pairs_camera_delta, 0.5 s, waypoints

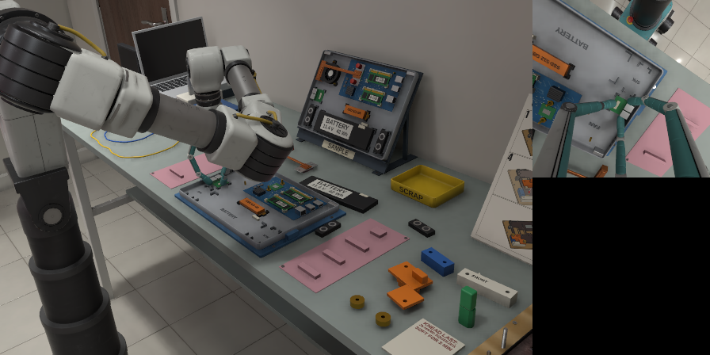R -118 4 1439, 7 87 48, -62 -34 71, 28, tips 0 -17 198, 19 9 199, -20 10 199. Base. Camera 680, -8 -88 -46

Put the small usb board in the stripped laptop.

position x=+0 y=+2 z=+1 grip=+5 thumb thumb_x=+0 thumb_y=-3 thumb_z=+0 index index_x=+3 index_y=+2 index_z=+0 middle middle_x=-2 middle_y=+1 middle_z=+0 | base forward=+0 left=+0 turn_left=+0.0
